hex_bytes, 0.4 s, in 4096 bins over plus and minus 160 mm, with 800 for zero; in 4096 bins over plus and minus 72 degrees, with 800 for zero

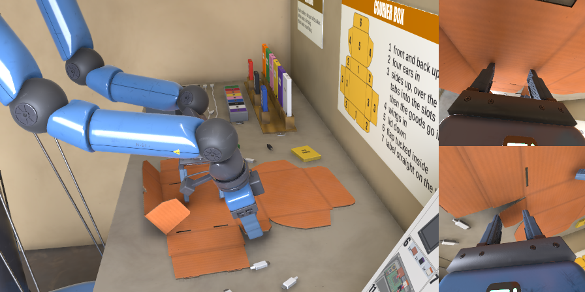R 32 521 816, 26 93 28, -14 -25 96, 46. L -68 537 962, 7 84 -54, 99 0 13, 70. Base. Camera 557, -2 40 92, 100 6 0

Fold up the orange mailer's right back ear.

7C988C7557338408358828048017FF8008008004167FF800802
